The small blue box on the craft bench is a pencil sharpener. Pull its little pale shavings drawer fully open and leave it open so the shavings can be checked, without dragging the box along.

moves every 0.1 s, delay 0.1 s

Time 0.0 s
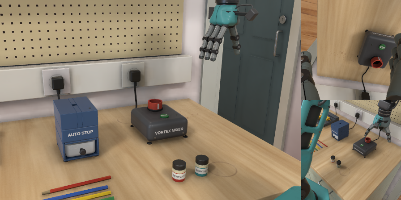C518 R550539466500600500423500437106t500436622i519562623m500562623r481562623

hold
Ri500502499r500502499
Ri500509496r500509496
Ri500512494r500512494
Ri500520488r500520488
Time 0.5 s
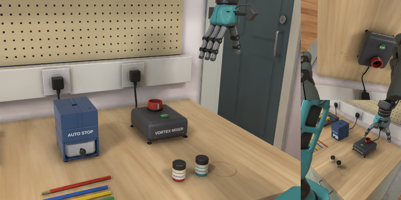C518 R550539466500600500423500437106t500436622i519567622m500562623r481567622

hold
Ri500512491r500512491
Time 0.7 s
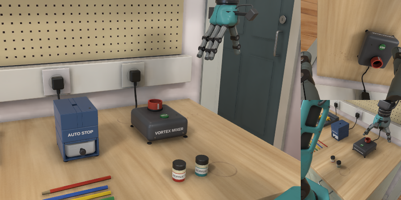C518 R550539466500600500423500437106t500436622i519574618m500562623r481574618

Ri500506495r500506495
hold
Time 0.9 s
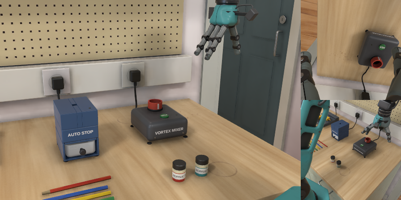C518 R550539466500600500423500437106t500436622i519584610m500562623r481584610

hold
R496502497t500504500m500496500
R490504492502501501500t500507500m500493500
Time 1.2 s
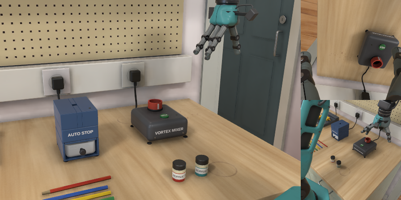C518 R550539466500600500423500437106t500436622i519586609m500562623r481586609

R481508485504502502500t500510500m500490500
R473511479504503503500t500511500m500490500
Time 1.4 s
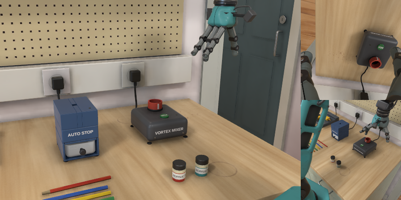C518 R547540464499600502422500438102t500441622i519586609m500557624r481586609

R466514476505503503500t500510499m500489499
R463516474506503504500t500508499m500489499
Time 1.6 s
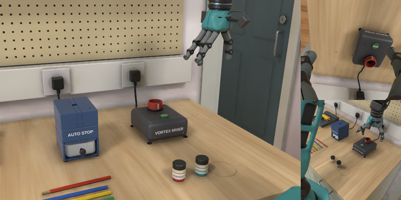C518 R540543459497600505420501440089t500447622i519586609m500551624r481586609

R461518474506504504500t500506500m500489500
R461519474506504504500t500506500m500490500
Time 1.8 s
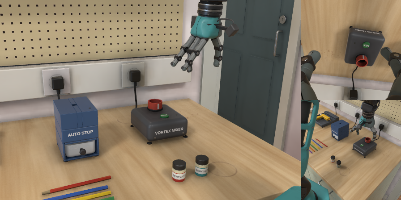C518 R534546455495599509419501441080t500450622i519586609m500546623r481586609

R460519475506504504500t500506500m500489500
R460519476506504504500t500508500m500489500
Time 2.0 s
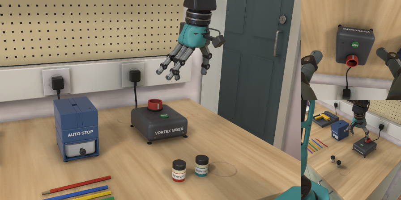C518 R525550449493599514417502444072t500453622i519586609m500540623r481586609

R460520478506503504500t500509500m500495500
R460521479506503504500t500509500m500495500
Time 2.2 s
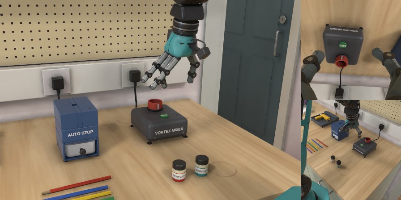C518 R516554444491598519415502447063t500456622i519586609m500534623r481586609

R460522479506504504500t500508500
R460522479506504505500t500508500
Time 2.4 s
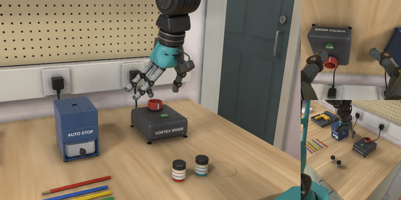C518 R504560438488596525414503449054t500462622i519586609m500531623r481586609

R459522481506504505500t500497500m500498500
R459523482506503504500t500507499i500499501m500485497r500499501
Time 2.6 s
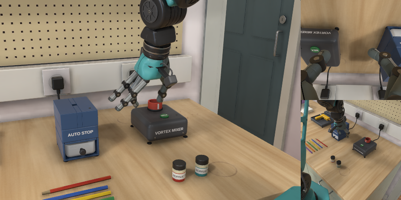C518 R495565434485594530412502452049t500466622i519586609m500529623r481586609

R459523482506503504500t500501499i500500499m500499500r500500499
R459524483506504504500t500504499m500502500
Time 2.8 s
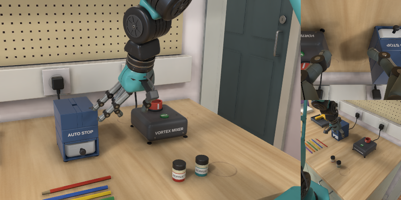C518 R486570430484592535411501455043t500466622i519586609m500524622r481586609

R460523485506504504500t500503500
R463522486505503503500t500502500
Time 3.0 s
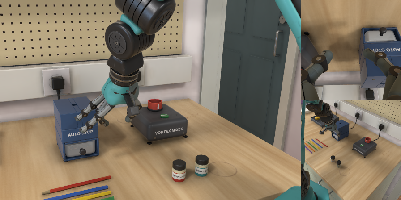C518 R479574427483591539410501457043t500467622i519584610m500525623r481584610

R469518489505502503500i500502498r500502498
R477514492504502502500i500502498r500502498
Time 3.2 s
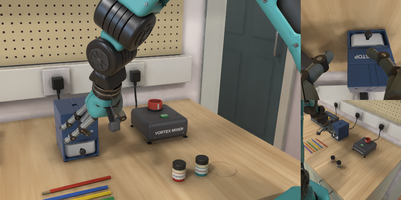C518 R469580424482588543408501460045t500469622i519583611m500528623r481583611

R487508496i500502498r500502498
R496503499500500501500i500502498r500502498
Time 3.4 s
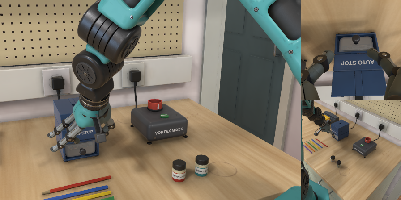C518 R464583422481587546408501461045t500469622i519582612m500529623r481582612

Ri500504496r500504496
hold
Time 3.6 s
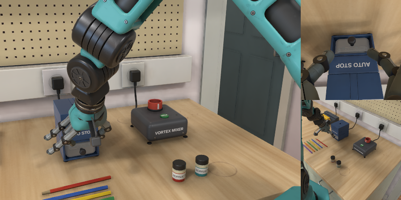C518 R464583422481587546408500461045t500469622i519582612m500529623r481582612

R500500500
R498504502t500504500m500497500
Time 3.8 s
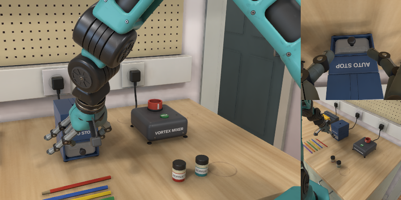C518 R464583422480587546408500461045t500469622i519582612m500529623r481582612

R496510506t500505500m500495500
R495515510
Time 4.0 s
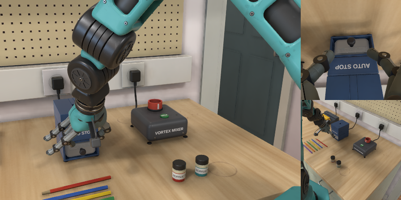C518 R463585423480587546408500461043t500470622i519582612m500528623r481582612

R494517512500501500500t500505500m500495500
R495517512t500505500m500496500
